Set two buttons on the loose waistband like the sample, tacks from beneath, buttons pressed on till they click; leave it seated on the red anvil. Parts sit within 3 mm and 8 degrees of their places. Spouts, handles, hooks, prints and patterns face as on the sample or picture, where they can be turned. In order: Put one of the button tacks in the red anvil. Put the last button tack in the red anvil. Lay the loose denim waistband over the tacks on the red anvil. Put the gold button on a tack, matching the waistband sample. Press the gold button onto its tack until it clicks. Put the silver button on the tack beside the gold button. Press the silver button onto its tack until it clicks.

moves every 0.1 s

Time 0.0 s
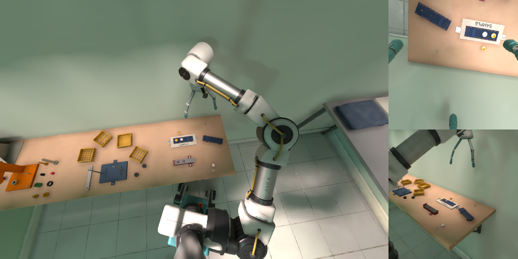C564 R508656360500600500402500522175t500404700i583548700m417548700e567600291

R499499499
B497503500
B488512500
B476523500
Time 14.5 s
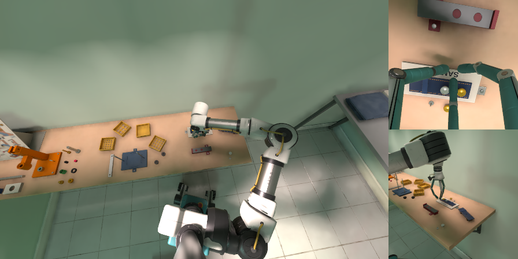C564 R510720346500600499402500522017t500486700i513507700m487508700e585626298

R509499562
R509504560
R508513556
R506523543e476524512
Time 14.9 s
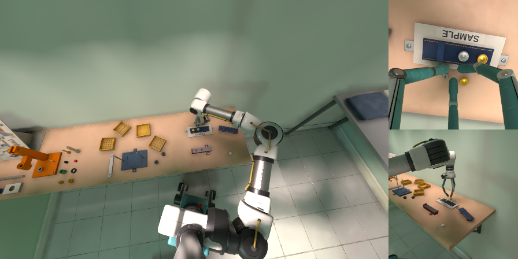C564 R513722368500600499402500522017t500486700i513507700m487508700e576633303

R504530526
R501529510
R500523502
R499513499
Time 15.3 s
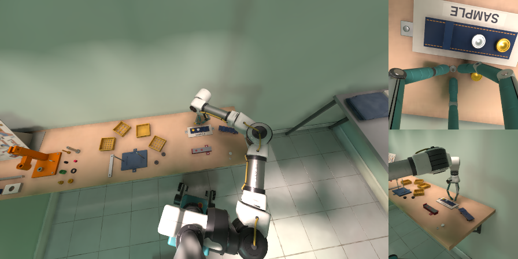C564 R515732374500600499402500522017t500486700i513507700m487508700e572639305

R499505499
hold
hold
R499500498
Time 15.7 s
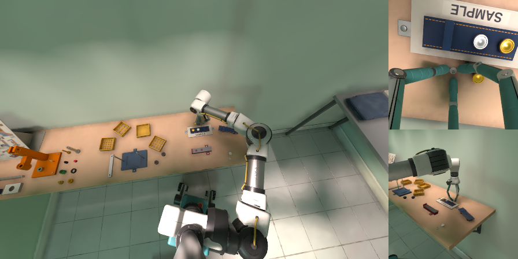C564 R515734374500600500402500522017t500486700i513507700m487508700e572640305

Rt500503500i497498500m503498500
Rt500505500i495497500m505497500
Rt500505500i495497500
Rt500505500i495497500m505497500
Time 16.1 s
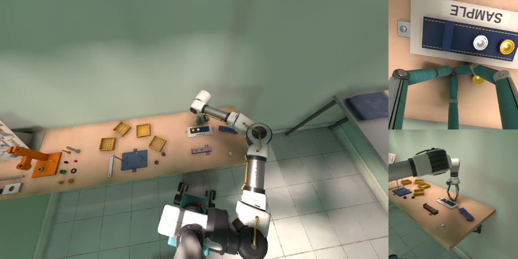C564 R515734374500600500402500522006t500491700i508505700m492505700e572640305

Rt500505500i495497500m505497500
Rt500505500i495497500m505497500
Rt500502499i496498498m503498498
Rt500506497i492495496m508495496
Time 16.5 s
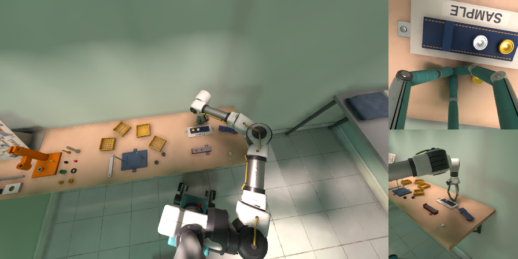C564 R515734374500600500402500522001t500494700i506503700m494504700e572640305

R499499499
R499496499t500505498i492496497m508496497
R499493499
R499486499
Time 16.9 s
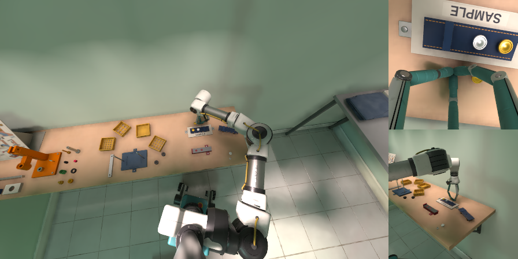C564 R515733374500600500402500522000t500494699i505503700m494503700e573640305

R499481499
R499480499
R500483499
R500489499
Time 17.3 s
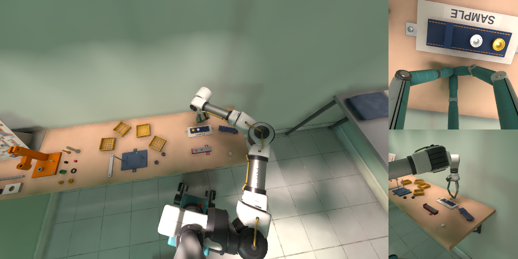C564 R515726374500600500402500522000t500494699i505503700m494504700e573637304

hold
hold
hold
R498493496e499494499
R497487491
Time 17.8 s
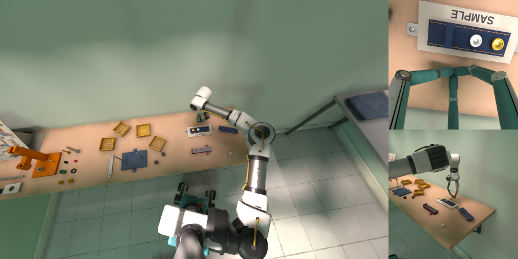C564 R515725374500600500402500522000t500494699i505503700m494503700e573636304

R495482479
R493482465
R491487452
R490492443e524482487
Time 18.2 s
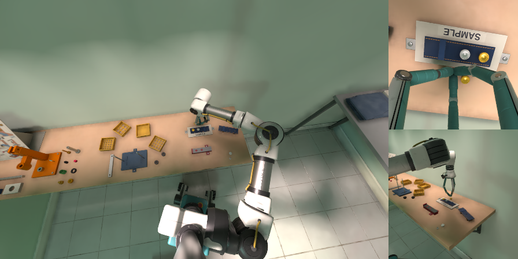C564 R513720363500600500402500522000t500494699i505503700m494503700e579630301

R489497437
R489499435
R488501435e518490489
R489501436e514489490
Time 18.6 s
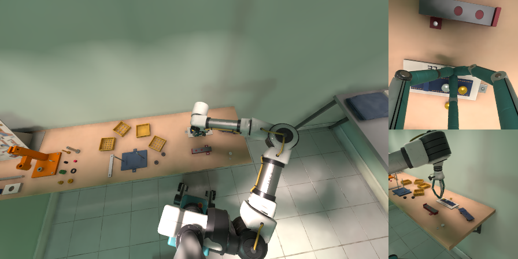C564 R509720341500600501402500522000t500494699i505503700m494503700e587624296

R489500441e509490492
R491501448e507493494
R492501461e504495496
R495500473
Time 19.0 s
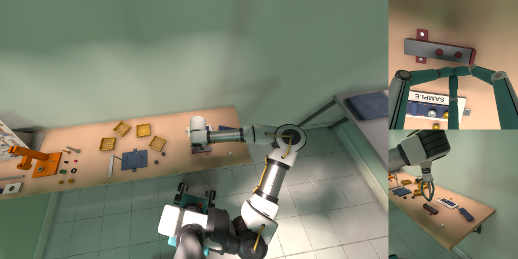C564 R506720322500600501402500522000t500494699i505503700m494503700e589620294

R496499484
hold
hold
hold
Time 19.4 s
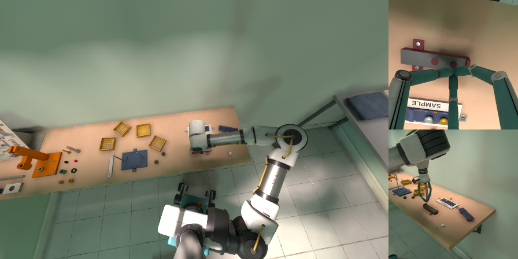C564 R505720319500600500402500522000t500494699i505503700m494503700e589620294

R499506499
R500513498
R500519498
R500520499
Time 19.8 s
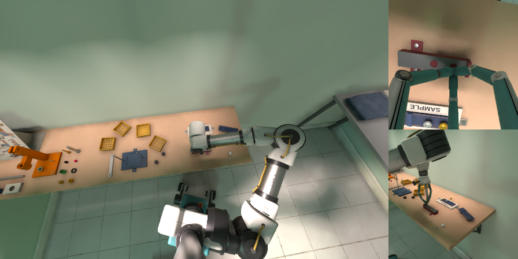C564 R506724318500600500402500522000t500494699i505503700m494503700e589622295

R499516499
R499511499
hold
Ri493495497m507495497
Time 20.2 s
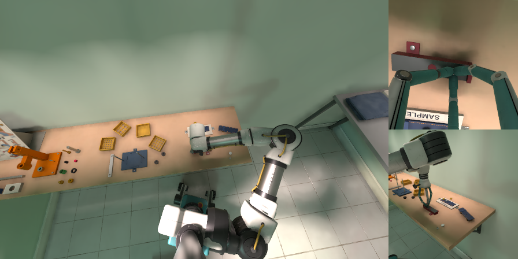C564 R506729318500600500402500522000t500494699i505503700m494504700e589625296

hold
hold
Rt500502499i497498498m503498498
Rt500501500i500501500m500501500
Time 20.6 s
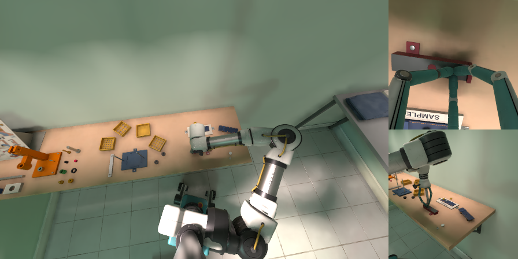C564 R506729318500600500402500522000t500494699i505503700m494503699e589625296

Rt500499500i501501500m499501500
Rt500498500i501501500m499501500
Rt500497500i502501500m498501500
Rt500497500i503501500m497501500
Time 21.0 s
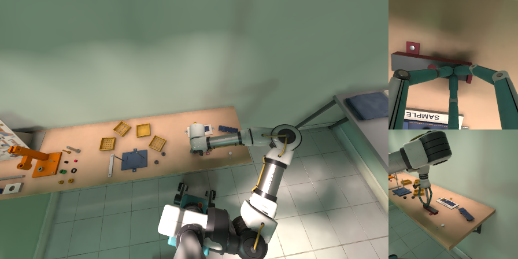C564 R506729318500600500402500522004t500492699i507504700m493505700e589625296

Rt500494500i506503500m495503500
Rm496502500
Ri503502500
hold
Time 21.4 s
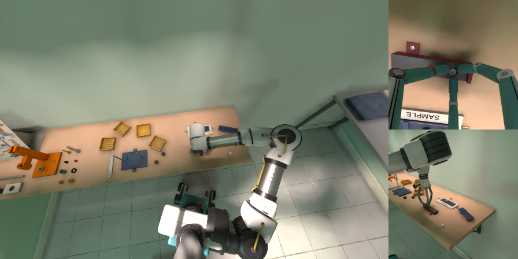C564 R506729318500600500402500522016t500486699i513507700m488507700e589625296

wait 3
R498499500t500502500i497498500m503498500
Rt500504500i495497500m505497500
Rt500504500
Rt500504501i495497500m505497500
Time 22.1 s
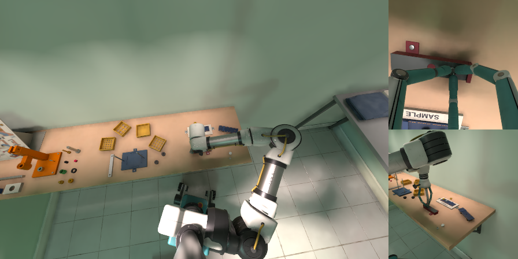C564 R505729319500600500402500522006t500490699i508505700m492505700e589625296

Rt500504500i495497500m505497500
Rt500505500i495497500m505497500
Rt500506500i499499500m501499500
R499499500t500504498i493496497m506496497
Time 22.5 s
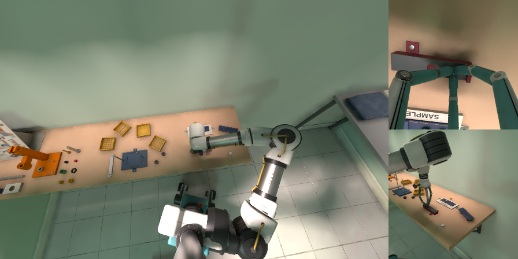C564 R505729319500600500402500522001t500494700i506504701m494504701e589625296

Ri493496496m507496496
hold
hold
Ri494497498m506497498
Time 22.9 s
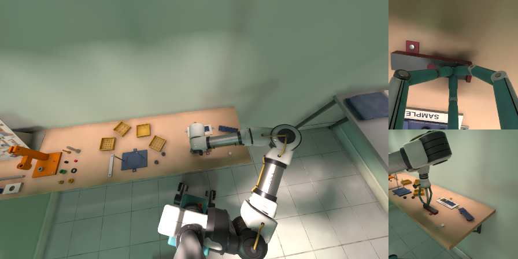C564 R505729319500600500402500522000t500493699i505503699m495503699e589625296

R499499499
hold
R499498499
R499495499
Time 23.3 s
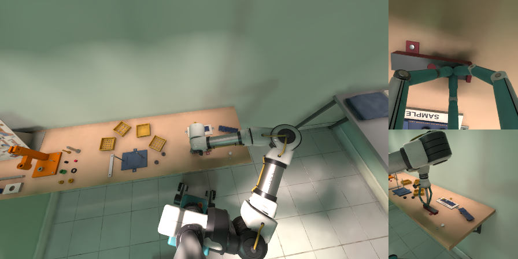C564 R505729319500600500402500522000t500493699i505503700m495503700e589625296

R499490499
R499484499
R499479499
R499480499
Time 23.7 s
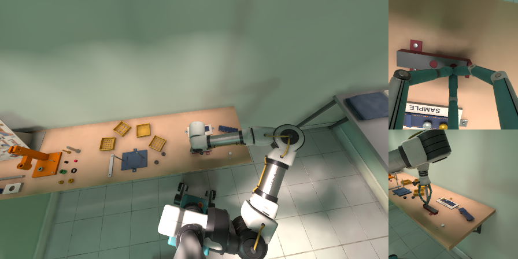C564 R505723319500600500402500522000t500493699i505503700m495503700e589623295

R499484499e501491496
R499490499
hold
hold
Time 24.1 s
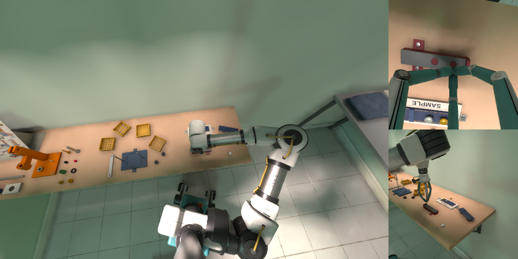C564 R505720318500600500402500522000t500493699i505503700m495503700e589620293

hold
R499507499
R499514499
R499519499
R499519499
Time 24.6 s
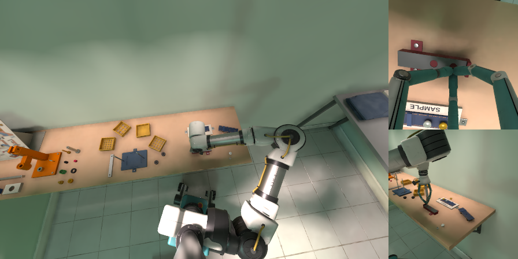C564 R505724318500600500402500522000t500493699i505503700m495503700e589622294

R499515499
R499511499
hold
hold
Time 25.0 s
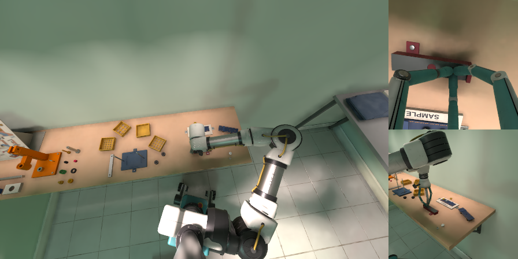C564 R505728318500600500402500522000t500493699i505503700m495503700e589625296

hold
Rt500503499i495498498m505498498
Rt500501500i498499500m502499500
Rt500499500i501500500m499500500
Rt500498500i501501500m499501500
Rt500498500i502501500m498501500
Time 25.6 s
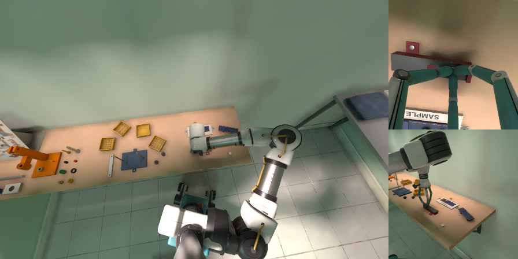C564 R505729318500600500402500522003t500491699i507503700m494503700e589625296

Rt500497500i502501500m498501500
Rt500494500i506503500m494503500
Rt500496500
hold
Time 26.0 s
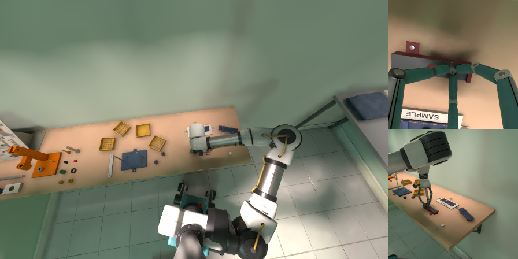C564 R505728318500600500402500522014t500486699i512506700m489506700e589625296

hold
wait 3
Rt500502500i496498499m504498499
Rt500504500i494497499m506497499
Rt500504500
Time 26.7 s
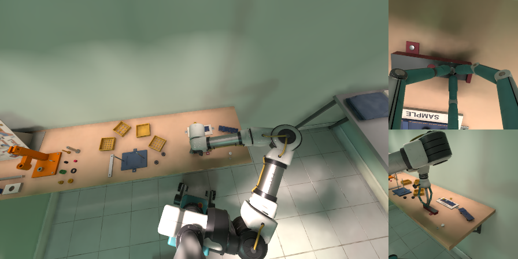C564 R505728318500600500402500522007t500489699i508505699m492504699e589625296

Rt500504500i496498500m504498500
Rt500504500i496498500m503498500
Rt500504500i496498500m504498500
Rt500501500i499500500m500500501
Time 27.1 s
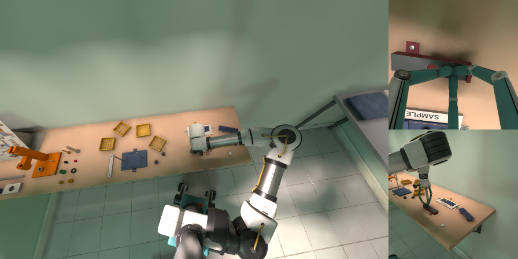C564 R505728318500600500402500522001t500492700i506503700m494503700e589625296

Rt500503499i495497498m505497498
Rt500503498
Rt500505498i494496497m507496497
Rm506497498
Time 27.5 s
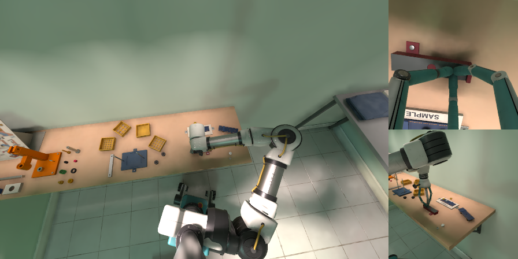C564 R505728318500600500402500522000t500493699i505503699m495503699e589625296

Rt500504499i494497498
hold
hold
R499495499
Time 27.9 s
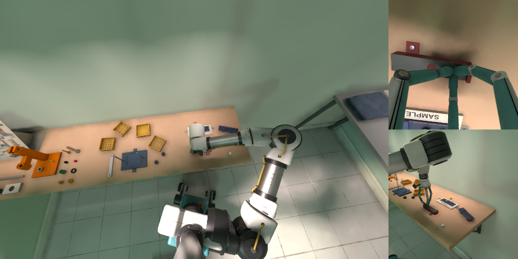C564 R505728318500600500402500522000t500493699i505503700m495503700e589625296

R499490499
R499483500
R499479500e502487495
R499480500
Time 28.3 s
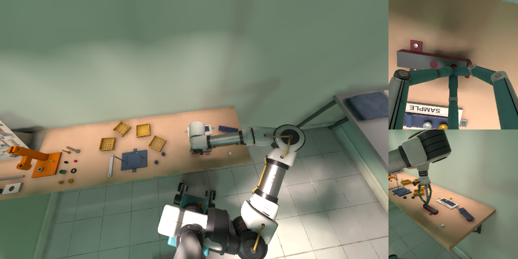C564 R505723318500600500402500522000t500493699i505503700m495503700e589622294

R498484499
R499490499
hold
hold
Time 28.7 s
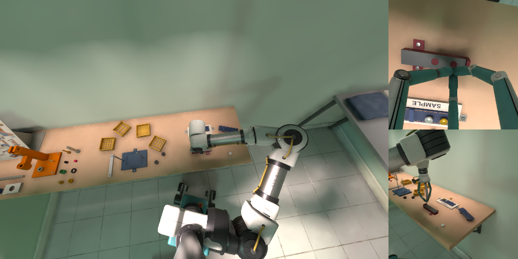C564 R506720318500600500402500522000t500493699i505503700m495503700e589620293

hold
R498507499
R498514499
R498520499
R499519500
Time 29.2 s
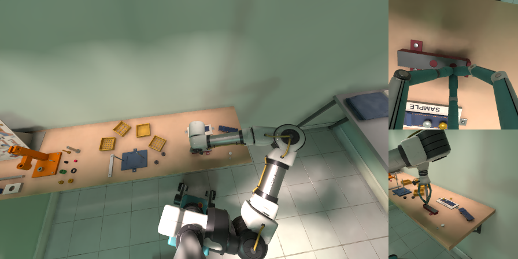C564 R505724318500600500402500522000t500493699i505503700m495503700e589622295

R499515499
R499510499
R499505499
hold
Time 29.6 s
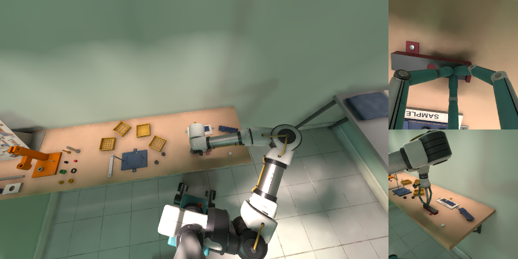C564 R505729318500600500402500522000t500493699i505503700m495503700e589625296

hold
hold
Rt500502500i497498499m503498499
Rt500501500i500500501m501500500
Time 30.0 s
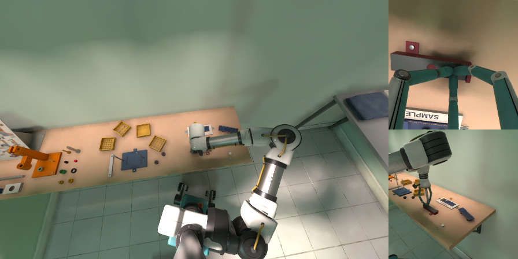C564 R505729318500600500402500522000t500493699i505503700m495503700e589625296

Rt500499500i501501500m499501500
Rt500498500i501501500m498501500
Rt500497499i502501499
Rt500497500i502501500m498501500
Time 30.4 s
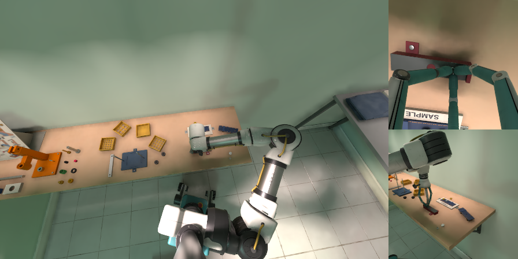C564 R505729318500600500402500522004t500491699i507504700m493504700e589625296

Rt500495500i506503500m494503500
hold
hold
hold
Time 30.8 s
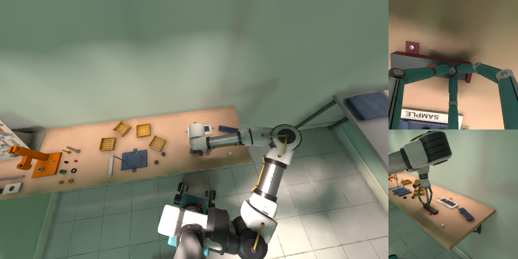C564 R505729318500600500402500522016t500486699i513507700m487507700e589625296

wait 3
R500499499t500502500i496498499m503498499
Rt500504500i495497499m505497499
Ri495497500m505497500
Rt500504500i496498500m504498500
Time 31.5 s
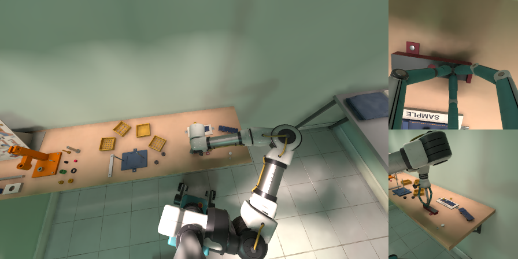C564 R506729318500600500402500522006t500490699i508504700m492504699e589625296

Rt500504500i496498500m504498500
Rt500504500i495497500m504498500
Rt500504500m504498500
Rt500501500i497498499m503499499
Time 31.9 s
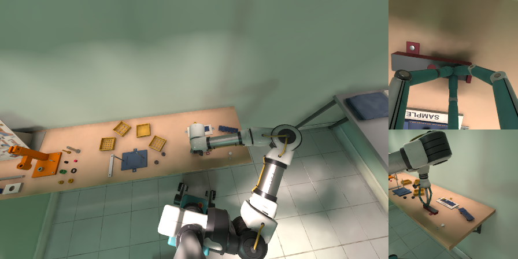C564 R506729318500600500402500522001t500493700i506503701m494503700e589625296

Rt500503498i494497497m506497497
hold
hold
Ri495498498m504497498
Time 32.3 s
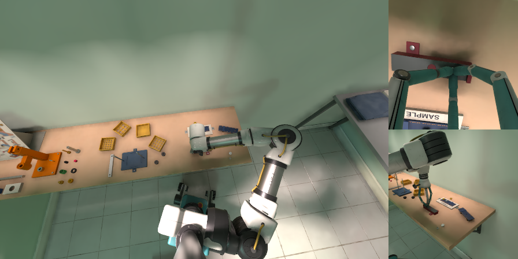C564 R506729318500600500402500522000t500493699i505503700m495503699e589625296

hold
hold
R498499500
R497499500i497498498m504498498
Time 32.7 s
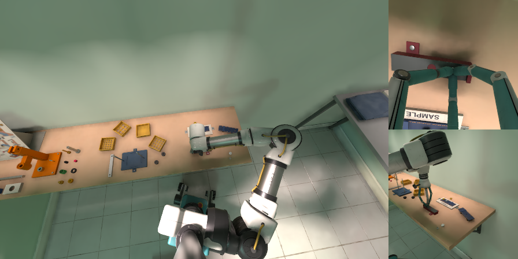C564 R505729318500600500402500522000t500493699i505503700m494502699e589625296

Rt500501500i499499500m501499500
Rt500499500i501500500m499500500
Rt500498500i501501500m499501500
Rt500498500i501501500m498501500
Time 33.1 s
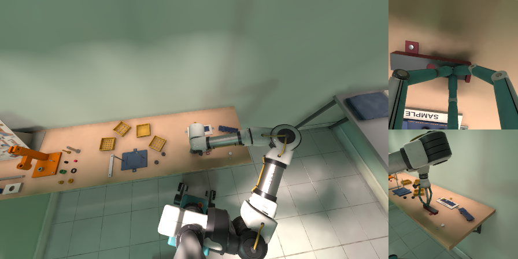C564 R505729318500600500402500522003t500491699i506503700m493503699e589625296

Rt500497500i502502500m498501500
Rt500495500i506504500m495503500
hold
Rm497503500
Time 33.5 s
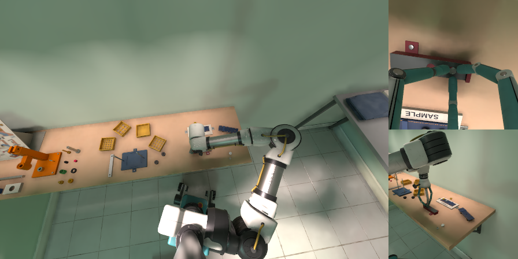C564 R505729318500600500402500522014t500486699i512507700m488506699e589625296

hold
hold
Rt500500501
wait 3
R499493499
R501485499500499500500e503490495
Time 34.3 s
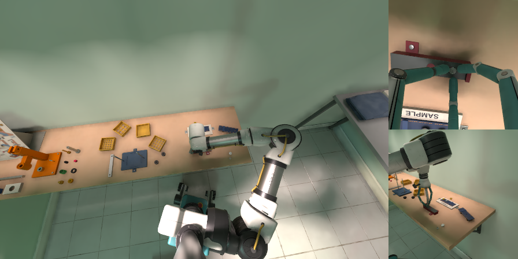C564 R505728318500600500402500522016t500486700i512507700m488507700e589625296

R511478497500497500500
R525475494500493500500
R542482489500490500500
R554489488500487500500
